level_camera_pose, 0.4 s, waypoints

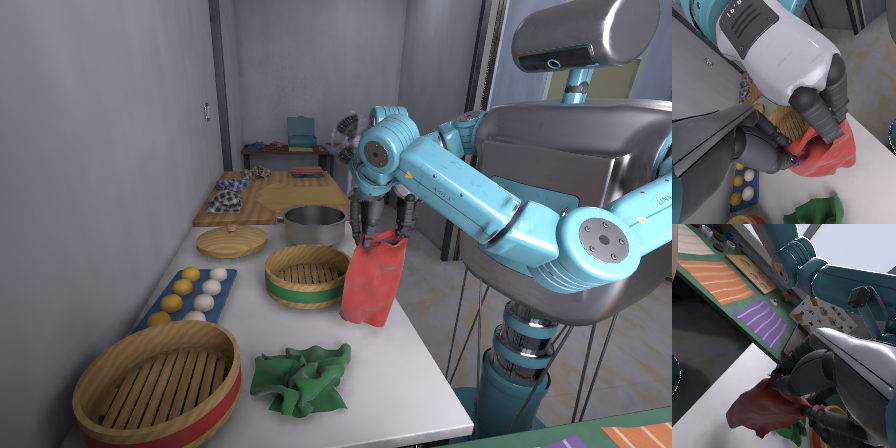R 141 237 596, 0 100 -1, 19 0 -98, 0, tips 15 38 125, 22 49 125, 4 48 125. L 62 251 582, 0 100 0, 30 0 -95, 0, tips 16 -36 126, 22 -50 126, 6 -49 125. Base. Camera 1274, 1 36 93, 100 -3 0
R535559399500600499519500402000t500500500i500500500m500500500 L515563395500600500530500405000t500500500i500500500m500500500 B500500500

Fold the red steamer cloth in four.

R534559407500600501519501402000t504530485i497480490m500492495 L514562404500600500531500405001t503468486i496520490m499509495
